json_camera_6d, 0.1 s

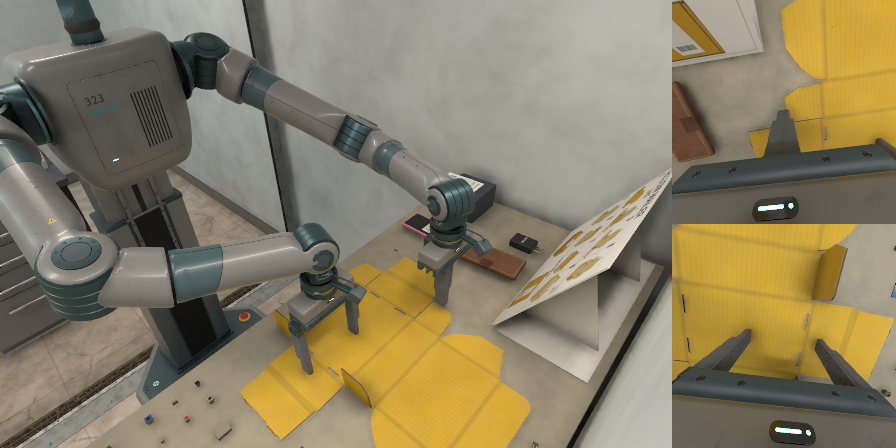R -10 252 838, 11 81 57, -71 46 -53, 120. L 235 165 909, 8 81 58, -72 45 -53, 0. Base. Camera 715, -8 -80 -60
{"right": {"position": [-0.010, 0.252, 0.838], "rotation": [0.692, 0.350, -0.631, -0.714, 0.462, -0.526], "gripper": 0.120}, "left": {"position": [0.235, 0.165, 0.909], "rotation": [0.691, 0.370, -0.621, -0.718, 0.451, -0.530], "gripper": 0.000}, "base": [0.000, 0.000, 0.000]}

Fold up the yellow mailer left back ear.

{"right": {"position": [-0.008, 0.262, 0.843], "rotation": [0.692, 0.339, -0.638, -0.712, 0.464, -0.527], "gripper": 0.120}, "left": {"position": [0.245, 0.179, 0.912], "rotation": [0.693, 0.387, -0.609, -0.717, 0.459, -0.524], "gripper": 0.000}, "base": [0.000, 0.000, 0.000]}
